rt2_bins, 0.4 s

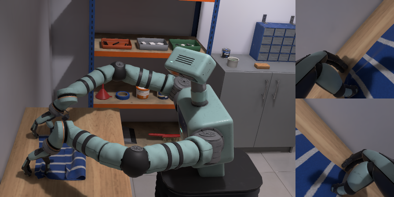R 700 -62 13, 1 0 -100, 100 1 1, 44, tips 13 11 105, 17 67 106, 3 67 105. L 689 176 12, 0 0 -100, -100 -1 0, 43, tips 12 -11 104, 18 -67 105, 3 -67 105. Base. Camera 490 1237 850, -15 -88 -45, -99 12 8

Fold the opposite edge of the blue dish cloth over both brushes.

0 128 128 127 128 128 128 117 128 128 128 128 128 128 128 128 128 128 128 127 128 128 128 119 128 128 128 128 128 128 128 128 128 128 128 128
